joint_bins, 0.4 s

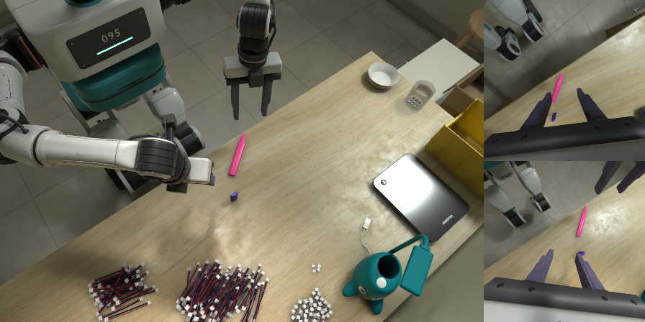R joints 106 12 -96 56 -58 90 -92, 539 -20 138, -13 29 -95, 69 71 12, 56. L joints -39 139 49 105 123 -70 22, 461 198 143, 13 -10 -99, 43 90 -4, 64. Torso joints 186. Camera 862 -144 885, -36 28 -89, 60 80 1

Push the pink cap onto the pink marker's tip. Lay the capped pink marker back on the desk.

115 109 130 93 135 112 164 112 108 141 137 125 119 153 106 128 128
